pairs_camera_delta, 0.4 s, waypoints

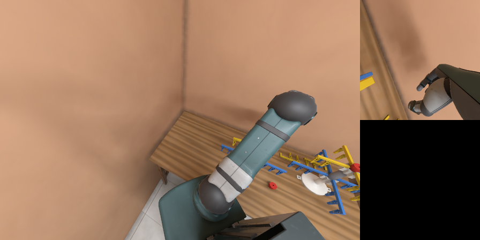R 637 40 797, 38 77 51, 29 -62 73, 17, tips 16 25 125, 15 69 126, 7 44 74. Base. Head -20 48. Camera 881, 0 -68 -74

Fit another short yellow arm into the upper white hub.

position x=+106 y=+94 z=+46 rotation rx=+1.7 ry=+7.9 rz=+0.4 grip=+1 thumb thumb_x=+0 thumb_y=+1 thumb_z=+0 index index_x=+0 index_y=+0 index_z=+0 middle middle_x=+0 middle_y=+0 middle_z=+0 | base forward=+0 left=+0 turn_left=+0.0 | head pan=+0.2 tilt=+0.0
